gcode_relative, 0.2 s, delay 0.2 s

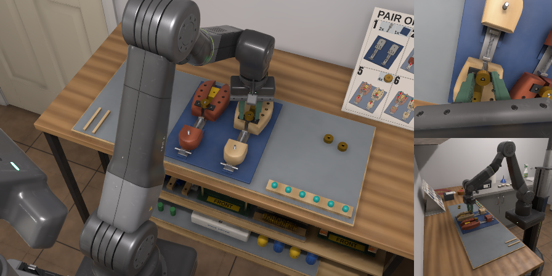R 534 -162 81, 0 0 -100, -26 97 0, 30. Base. Camera -282 -285 993, 60 18 -78, 28 -96 0

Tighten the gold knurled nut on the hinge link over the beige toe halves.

G91 G1 X0.4 Y0.2 Z0.2 A0.4 B-0.3 C23.8 S30.2
